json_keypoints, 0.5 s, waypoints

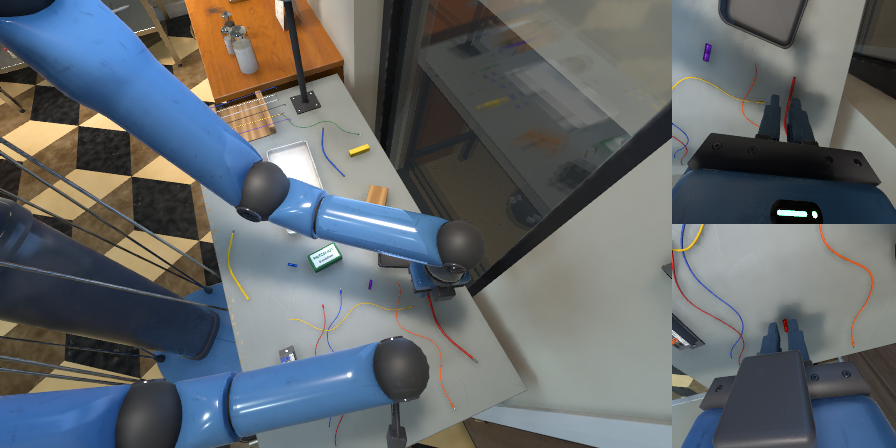R 530 -16 39, 0 0 -100, 92 39 0, 15. L 591 166 51, 0 0 -100, 94 34 0, 15. Base. Camera 482 -52 717, -15 44 -89, 97 22 -6
{"right": {"points": [530.6, -15.9, 159.1, 513.9, -23.0, 39.2, 546.4, -9.3, 39.0]}, "left": {"points": [591.3, 165.5, 171.3, 607.6, 171.8, 51.3, 574.3, 159.6, 51.3]}, "base": [0.0, 0.0, 0.000]}

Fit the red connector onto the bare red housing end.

{"right": {"points": [529.6, -14.9, 131.9, 513.1, -21.8, 12.0, 545.7, -8.1, 11.9]}, "left": {"points": [601.2, 168.0, 131.1, 617.9, 174.3, 11.1, 584.6, 162.1, 11.1]}, "base": [0.0, 0.1, -0.001]}
